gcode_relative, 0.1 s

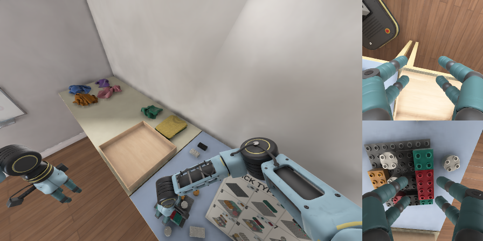R 290 46 71, 0 2 -100, -81 58 1, 42, tips 18 -30 130, 19 29 130, -19 29 131, -19 -29 130. L 328 420 218, 0 -1 -100, 53 85 0, 46, tips 18 31 131, 19 -31 131, -19 -31 131, -19 31 131. Base. Camera 136 0 738, 74 -2 -67, -3 -100 0

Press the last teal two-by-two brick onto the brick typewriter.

T1 G91 G1 X6.9 Y-8.1 Z0.7 A-0.1 B-0.1 C-3.8 S45.6
